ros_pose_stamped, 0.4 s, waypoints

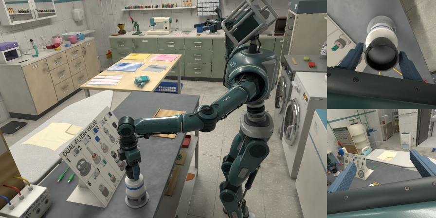R 338 -268 573, 84 55 -7, 55 -84 3, 110. L 479 625 162, 0 1 -100, -69 73 0, 72. Base. Camera 125 1288 817, 26 -85 -46, -96 -27 -6
right_pose: {position: {x: 0.3384, y: -0.2676, z: 0.5728}, orientation: {x: -0.698, y: -0.219, z: -0.657, w: 0.185}}
right_gripper: {position: 0.1100}
left_pose: {position: {x: 0.4790, y: 0.6247, z: 0.1620}, orientation: {x: -0.370, y: 0.929, z: 0.002, w: 0.003}}
left_gripper: {position: 0.0719}
base: {forward: 0.0000, left: 0.0000, turn_left: 0.000}

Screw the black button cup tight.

right_pose: {position: {x: 0.3389, y: -0.2673, z: 0.5724}, orientation: {x: -0.698, y: -0.219, z: -0.656, w: 0.185}}
left_pose: {position: {x: 0.4783, y: 0.6237, z: 0.1684}, orientation: {x: -0.719, y: 0.695, z: 0.000, w: 0.003}}
base: {forward: 0.0000, left: 0.0002, turn_left: 0.000}
